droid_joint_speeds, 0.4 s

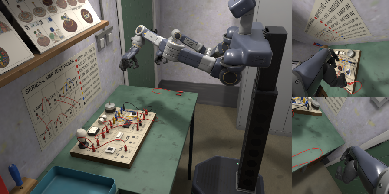R joints 52 63 -53 91 61 -86 -4, 554 -262 160, 0 0 -100, 90 43 0, 10, tips 17 29 106, 17 65 108, 6 44 74, -10 40 66, -22 39 59. L joints -3 108 -103 36 72 -101 73, 651 116 268, -15 15 -98, -71 -71 0, 28, tips 16 -16 108, 16 -75 108, 6 -44 74, -10 -40 66, -21 -39 59. Torso joints 573. Base. Camera 122 1402 874, 28 -82 -50, -95 -30 -5

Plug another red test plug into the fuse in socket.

[0.00, 0.00, 0.00, 0.00, 0.00, 0.00, 0.00, 0.89, 0.000, 0.000, 0.000, 0.000, 0.000, 0.000, 0.000, 0.000, 0.000, 0.000, 0.000, 0.000, 0.000, 0.000, 0.000, 0.18, -0.31, -0.11, 0.50, -0.06, 0.14, 0.46, 0.87, 0.002, -0.015, 0.001, 0.001, 0.016, -0.001, 0.000, 0.000, 0.000, 0.000, 0.000, 0.000, 0.000, 0.000, 0.000, 0.000, 0.000, 0.000, 0.000]
